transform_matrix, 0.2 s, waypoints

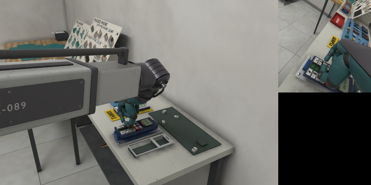R 610 129 38, -21 -6 -98, 26 96 -11, 0, tips 18 35 104, 19 60 104, 7 34 79, -8 30 71, -17 31 64. Base. Camera 176 -379 479, 63 64 -43, 72 -70 1
matrix: -0.945 0.255 -0.206 0.610 0.272 0.961 -0.057 0.129 0.183 -0.110 -0.977 0.038; gripper: 0.000; thumb: 0.018 0.035 0.104; index: 0.019 0.060 0.104; middle: 0.007 0.034 0.079; ring: -0.008 0.030 0.071; little: -0.017 0.031 0.064
base: 0.000 0.000 0.000

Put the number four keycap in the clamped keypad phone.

matrix: -0.943 0.256 -0.212 0.610 0.272 0.961 -0.049 0.129 0.191 -0.104 -0.976 0.034; thumb: 0.017 0.036 0.102; index: 0.019 0.058 0.103; little: -0.017 0.031 0.065
